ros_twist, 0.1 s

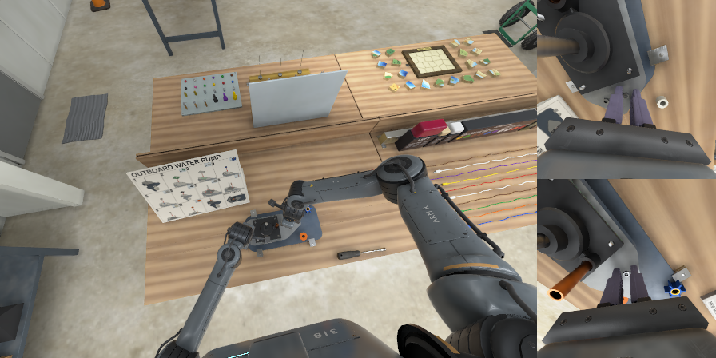R 339 -124 69, -4 4 -100, 85 -52 -5, 17. L 304 62 69, 3 -4 -100, -85 52 -5, 17. Base. Head -12 69. Camera 215 -11 966, 36 -7 -93, -20 -98 0

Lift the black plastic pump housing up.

right_twist: {linear: {x: -0.001, y: 0.000, z: 0.095}, angular: {x: -0.01, y: -0.04, z: 0.00}}
right_gripper: {position: 0.017}
left_twist: {linear: {x: 0.001, y: 0.000, z: 0.080}, angular: {x: 0.00, y: 0.00, z: -0.18}}
left_gripper: {position: 0.017}
cmd_vel: {linear: {x: 0.000, y: 0.000}, angular: {z: 0.00}}
head: {pan: 0.00, tilt: 0.00}
